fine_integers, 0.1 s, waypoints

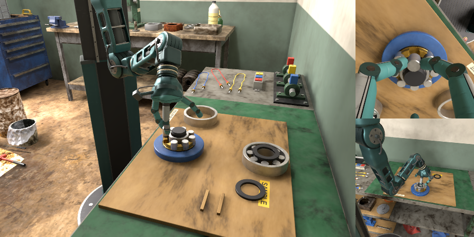R 428 125 104, -1 0 -100, -93 37 0, 84, tips 0 -21 153, 15 9 152, -97 56 135. Base. Camera 1130 -70 502, -85 27 -46, 31 95 -1
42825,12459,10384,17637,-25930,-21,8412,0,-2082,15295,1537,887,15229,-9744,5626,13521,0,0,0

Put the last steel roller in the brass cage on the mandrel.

42825,12459,9984,17855,-25824,38,7029,0,-1508,15143,673,366,14811,-9757,5613,13514,-37,0,6
